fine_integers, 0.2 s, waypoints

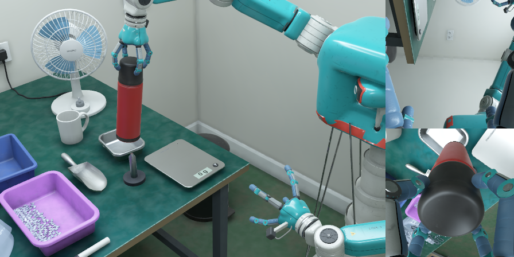R 528 -583 1081, 16 -9 -98, 24 97 -5, 65, tips 0 -38 123, 41 0 123, 0 41 123, -38 0 123. L 482 -83 858, -17 -98 4, 76 -11 64, 126, tips 0 82 118, 82 0 118, 0 -81 118, -82 0 118. Camera 1323 536 1718, -57 -62 -54, -72 69 -2
52798,-58295,108070,3497,29474,-1097,6529,0,-3804,12266,4061,0,12264,0,4065,12281,-3841,0,12273,48200,-8262,85780,14971,5421,-8250,12610,0,8205,11755,8160,0,11809,0,-8148,11819,-8190,0,11791

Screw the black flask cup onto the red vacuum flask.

53453,-62486,106500,4866,29134,-1266,5058,0,-585,10906,-539,300,9964,100,-735,9780,660,300,9874,48137,-8237,85804,14964,5408,-8255,12610,0,8196,11760,8216,0,11837,0,-8165,11807,-8208,0,11808
